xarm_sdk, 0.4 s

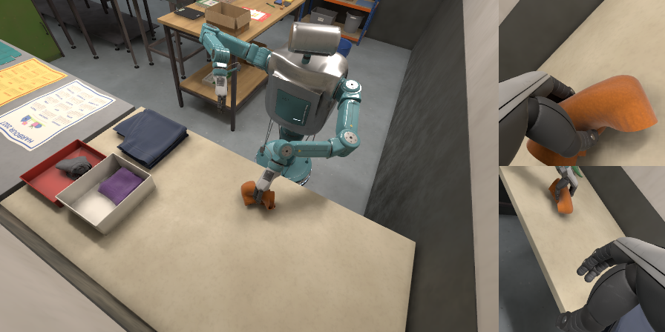R 489 -230 971, 3 2 -100, 84 54 3, 60, tips 15 9 124, 21 85 125, 4 84 125. L 732 145 844, 11 0 -99, -99 -6 -11, 19, tips 17 -33 123, 22 -67 125, 4 -67 125. Base. Camera 1210 332 1684, -55 -29 -79, -55 83 7
right.set_servo_cartesian([489.3, -229.6, 970.9, 178.2, 0.0, 122.9])
right.set_gripper_position(534)
right.move_thumb(15.5, 9.2, 124.4)
right.move_index(21.1, 84.7, 125.5)
right.move_middle(4.4, 84.5, 125.3)
left.set_servo_cartesian([732.2, 144.8, 843.7, -173.7, -0.1, -86.4])
left.set_gripper_position(170)
left.move_thumb(16.5, -32.7, 122.8)
left.move_index(21.5, -66.6, 125.4)
left.move_middle(3.6, -67.3, 124.9)
base.move(0.0, 0.0, 0.0)

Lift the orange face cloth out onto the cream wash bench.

right.set_servo_cartesian([489.4, -229.6, 970.9, 178.2, 0.0, 122.9])
right.move_thumb(15.6, 9.1, 124.4)
right.move_index(21.1, 84.9, 125.5)
right.move_middle(4.4, 84.7, 125.3)
left.set_servo_cartesian([698.2, 143.5, 834.1, -178.5, 0.0, -86.7])
left.set_gripper_position(40)
left.move_thumb(17.2, -47.2, 118.0)
left.move_index(20.7, -54.5, 121.7)
left.move_middle(4.3, -60.7, 122.8)
base.move(0.2, -0.2, 0.0)
